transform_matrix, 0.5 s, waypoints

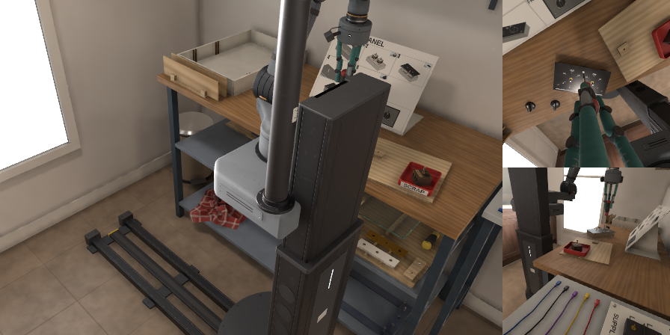R 172 -437 1089, 1 -1 -100, -95 -31 0, 31. Base. Camera -543 791 1745, 54 -59 -60, -72 -70 5
matrix: 0.312 -0.950 0.006 0.172 -0.950 -0.312 -0.007 -0.437 0.009 -0.004 -1.000 1.089; gripper: 0.031
base: 0.000 0.000 0.000

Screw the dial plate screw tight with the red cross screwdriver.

matrix: 0.980 -0.198 0.004 0.171 -0.198 -0.980 -0.003 -0.437 0.004 0.003 -1.000 1.089; gripper: 0.000
